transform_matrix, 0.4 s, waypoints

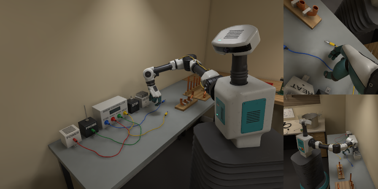R 360 -488 84, 25 -24 -94, -69 64 -34, 47, tips 15 16 124, 24 78 125, 6 78 125, -10 40 66, -21 39 59. Base. Camera 482 681 661, -3 -92 -40, -100 5 -4
matrix: -0.681 -0.689 0.248 0.360 -0.732 0.638 -0.239 -0.488 0.006 -0.345 -0.939 0.084; gripper: 0.047; thumb: 0.015 0.016 0.124; index: 0.024 0.078 0.125; middle: 0.006 0.078 0.125; ring: -0.010 0.040 0.066; little: -0.021 0.039 0.059
base: 0.000 0.000 0.000

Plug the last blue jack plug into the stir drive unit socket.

matrix: -0.681 -0.689 0.247 0.360 -0.732 0.638 -0.240 -0.489 0.007 -0.344 -0.939 0.084; middle: 0.006 0.079 0.125
base: -0.047 -0.059 0.000
